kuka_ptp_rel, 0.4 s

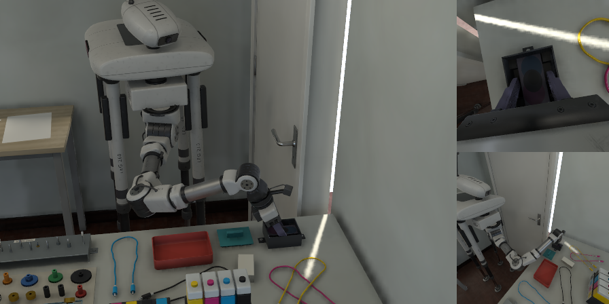R joints 25 78 -67 93 -93 87 -18, 773 262 32, 7 46 -88, 99 -13 0, 54. Torso joints 522. Camera 2091 -288 1059, -85 25 -47, 28 96 0

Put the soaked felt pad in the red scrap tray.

PTP_REL {A1 -0.14, A2 0.49, A3 0.36, A4 -0.15, A5 0.40, A6 0.31, A7 0.14}
GRIP(41.6)
